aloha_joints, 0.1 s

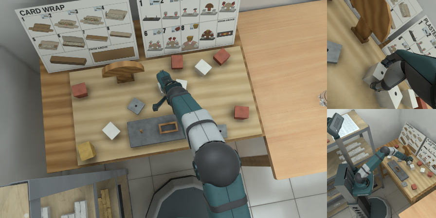R joints -36 60 85 -3 -6, 583 401 59, 4 -5 -100, 75 66 0, 52, tips 16 11 125, 21 78 126, 4 77 125. Torso joints 738. Base. Camera 270 297 1087, 21 7 -98, 35 -94 1
[-0.637, 1.048, 1.489, -0.046, -0.105, 0.54, 0.016, 0.011, 0.125, 0.021, 0.078, 0.126, 0.004, 0.077, 0.125, 0.738, 0.000, 0.000, 0.000]

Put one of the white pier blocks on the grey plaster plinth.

[-0.637, 1.048, 1.490, -0.047, -0.104, 0.46, 0.016, 0.014, 0.125, 0.021, 0.073, 0.126, 0.004, 0.072, 0.125, 0.738, 0.000, 0.000, 0.000]
